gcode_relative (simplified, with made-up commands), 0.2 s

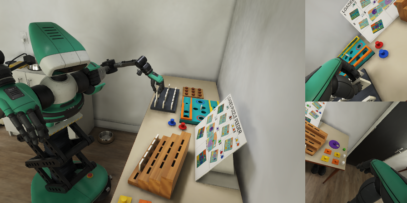R 438 -348 366, 0 0 -100, 100 0 0, 96, tips 15 -12 123, 21 106 124, 4 106 125, -13 107 122, -28 104 102. L 407 480 155, 4 12 -99, -95 -29 -7, 3, tips 14 -37 124, 23 -55 125, 6 -56 125, -10 -42 56, -22 -42 51. Base. Camera 972 -601 755, -42 77 -48, 86 51 7

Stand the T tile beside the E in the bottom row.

T2 G91 G1 X17.3 Y-45.9 Z-0.3 A0.3 B-0.1 C-0.6 S0.0
